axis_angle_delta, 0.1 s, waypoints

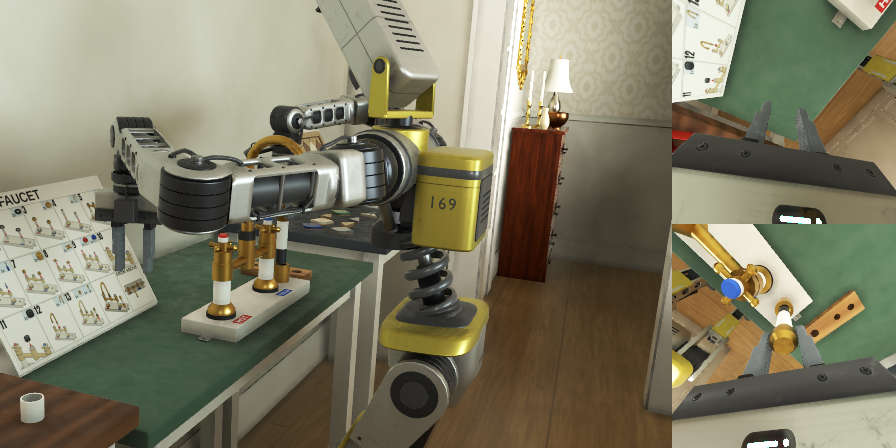R 350 -197 193, -1 0 -100, 87 -49 -1, 35. L 389 313 181, -1 0 -100, -96 -28 1, 35. Base. Camera -290 1269 502, 32 -92 -20, -94 -34 6

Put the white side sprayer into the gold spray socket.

right position: -0.1 -0.1 -1.0; rotation: 0.12 -0.14 0.98 0.6; gripper: 0.0
left position: 0.0 0.1 0.1; rotation: -0.80 -0.39 -0.45 0.9; gripper: 3.4
base: 0.0 0.0 0.0
